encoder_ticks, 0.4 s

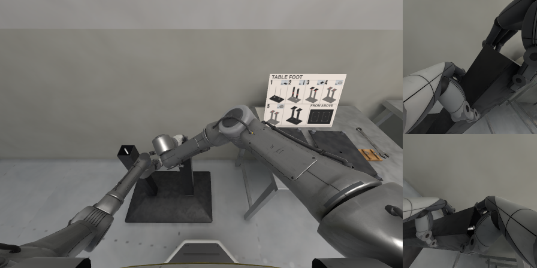R joints 79 -1 -115 69 48 -75 103, 630 105 707, 1 -36 -93, 100 0 1, 70, tips 12 8 134, 25 93 135, 6 94 136, -11 94 131. L joints 18 20 -20 65 103 -35 -14, 632 116 617, 0 -91 -41, -100 0 -1, 70, tips 11 -6 134, 25 -92 136, 7 -93 135, -10 -93 131. Torso joints 706. Base. Head 0 48. Camera 137 3 1402, 67 0 -75, 0 -100 0
2950,2033,742,2837,2599,1193,3221,70,12,8,134,25,93,135,6,94,136,-11,94,131,2251,2275,1819,2783,3218,1647,1892,70,11,-6,134,25,-92,136,7,-93,135,-10,-93,131,706,0,0,2048,2049,2593

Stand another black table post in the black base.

2911,2034,774,2815,2558,1177,3195,55,15,45,128,24,73,134,6,83,133,-11,88,131,2259,2262,1834,2749,3233,1631,1857,55,4,-45,127,24,-72,134,7,-81,133,-10,-87,131,707,0,0,2048,2047,2593
